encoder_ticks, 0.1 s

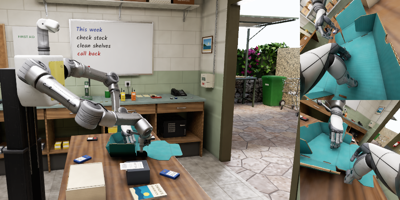R joints 55 34 -72 82 101 -38 -39, 614 -1 65, -11 21 -97, 19 96 19, 20, tips 16 27 122, 17 78 124, 7 47 80, -11 44 71. L joints 56 58 -110 104 -10 -15 74, 501 176 17, 6 2 -100, -49 87 -1, 82, tips 10 -1 134, 24 -100 135, 6 -97 135, -11 -100 132. Torso joints 866. Base. Camera 689 -1428 619, -2 98 -17, 100 2 0
2671,2430,1234,2984,3192,1619,1605,20,16,27,122,17,78,124,7,47,80,-11,44,71,2686,2709,792,3233,1938,1882,2884,82,10,-1,134,24,-100,135,6,-97,135,-11,-100,132,866,0,0,2048

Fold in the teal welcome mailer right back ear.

2644,2431,1271,2969,3226,1589,1474,19,16,28,123,17,79,124,7,47,80,-11,43,71,2663,2701,805,3213,1929,1889,2883,66,10,-5,134,24,-97,135,6,-98,135,-11,-100,132,864,0,0,2048
